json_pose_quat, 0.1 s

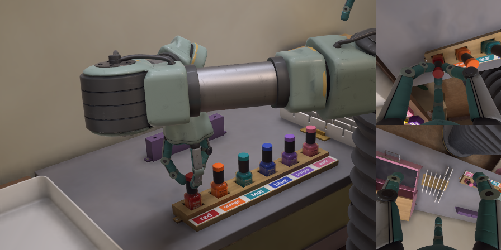R 433 -129 300, 0 0 -100, 0 100 0, 142, tips 0 -82 147, 71 41 147, -71 41 147. L 342 394 82, 0 0 -100, 41 -91 0, 16, tips 0 16 146, 14 -9 146, -14 -8 146. Base. Camera -531 749 616, 85 -34 -41, -40 -91 -6
{"right": {"position": [0.433, -0.129, 0.300], "rotation": [0.002, -0.001, -1.000, 0.000], "gripper": 0.142, "thumb": [0.000, -0.082, 0.147], "index": [0.071, 0.041, 0.147], "middle": [-0.071, 0.041, 0.147]}, "left": {"position": [0.342, 0.394, 0.082], "rotation": [0.001, 0.977, 0.212, 0.000], "gripper": 0.016, "thumb": [0.000, 0.016, 0.146], "index": [0.014, -0.009, 0.146], "middle": [-0.014, -0.008, 0.146]}, "base": [0.000, 0.000, 0.000]}

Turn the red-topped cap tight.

{"right": {"rotation": [0.001, -0.001, -1.000, 0.000]}, "left": {"position": [0.343, 0.394, 0.081], "rotation": [0.001, 0.997, -0.074, -0.001], "gripper": 0.001, "thumb": [0.000, 0.004, 0.140], "index": [-0.001, 0.001, 0.137], "middle": [0.001, 0.000, 0.137]}}
